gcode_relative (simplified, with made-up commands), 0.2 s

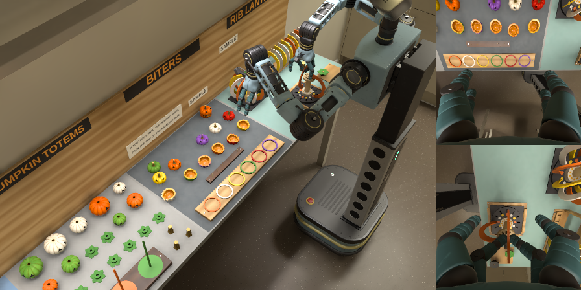R 362 36 210, 0 1 -100, 100 5 0, 87, tips 19 -52 131, 19 51 131, -19 8 129, -19 -8 129. L 338 458 339, 0 0 -100, 0 -100 0, 112, tips 19 66 131, 19 -66 131, -19 -66 131, -19 66 131. Base. Camera -385 1499 1514, 44 -50 -75, -76 -64 -2

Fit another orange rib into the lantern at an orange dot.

T1 G91 G1 X-0.9 Y0.1 Z-26.7 A0.3 B-0.3 C-0.6 S86.6
